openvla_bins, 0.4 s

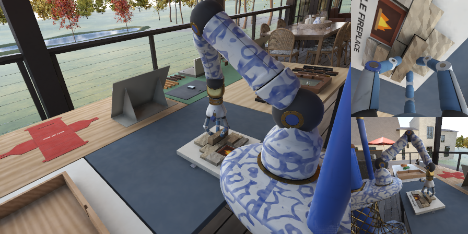R 194 71 990, 11 90 43, -67 -25 70, 34, tips 0 -28 147, 21 12 145, -19 12 145. Base. Camera 600, -10 -88 -46

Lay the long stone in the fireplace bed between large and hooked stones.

129 134 131 128 128 128 33 128 128 128 128 128 128 128 128 128 128 128 128
